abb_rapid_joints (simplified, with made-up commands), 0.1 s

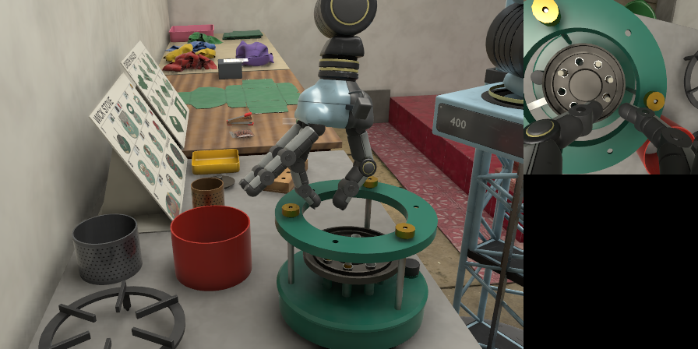R joints 26 15 19 140 23 17 -10, 518 -15 199, 21 16 -96, 93 -34 14, 20, tips 0 -23 176, 30 125 157, 0 20 178, -30 122 160. Torso joints 507. Base. Camera 966 553 540, -46 -79 -39, -86 51 -3
MoveAbsJ [25.6,14.7,18.5,139.9,22.6,16.6,-10.1], v10, fine, tool0;
g_MoveTo 19.6;
Set_thumb [0.0,-22.5,175.9];
Set_index [30.3,124.6,157.1];
Set_middle [0.0,20.4,177.9];
Set_ring [-30.3,121.6,159.8];
Set_torso [506.6];
Set_base [0.0,0.0,0.0];

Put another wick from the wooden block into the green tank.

MoveAbsJ [27.6,11.3,17.1,139.5,21.0,21.8,-11.6], v200, fine, tool0;
g_MoveTo 20.6;
Set_thumb [0.0,-22.7,175.8];
Set_index [30.3,124.5,157.4];
Set_ring [-30.3,125.3,156.2];
